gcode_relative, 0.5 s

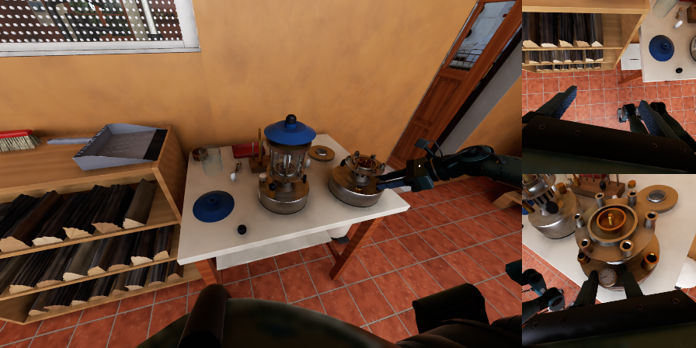R 438 -519 94, 52 48 -70, 68 -74 -1, 38. L 320 379 292, 41 -11 -91, -26 -97 0, 110. Base. Camera 112 -20 492, 75 -18 -64, -23 -97 0

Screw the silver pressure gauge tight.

T1 G91 G1 X0.1 Y0.6 Z0.2 A0.0 B-0.4 C24.5 S38.5
